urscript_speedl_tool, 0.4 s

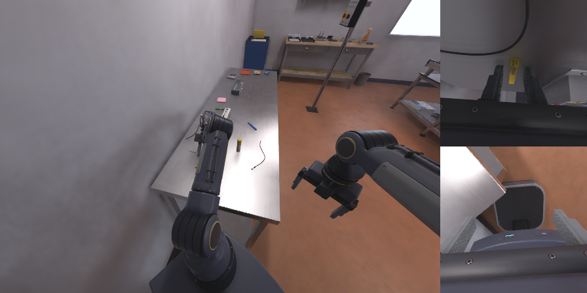R 286 431 205, 0 100 0, 66 0 -75, 110. L -108 639 566, -20 72 -66, 96 0 -30, 28. Base. Camera 1557, 0 71 71, 100 0 0

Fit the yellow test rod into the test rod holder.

speedl(in_tool([0.000, 0.000, 0.000, 0.00, 0.00, 0.00]), a=5) # right
rq_move(0) # right
speedl(in_tool([0.000, 0.001, 0.002, 0.00, -0.01, 0.00]), a=5) # left
rq_move(255) # left
set_base([0.000, 0.000, 0.000])
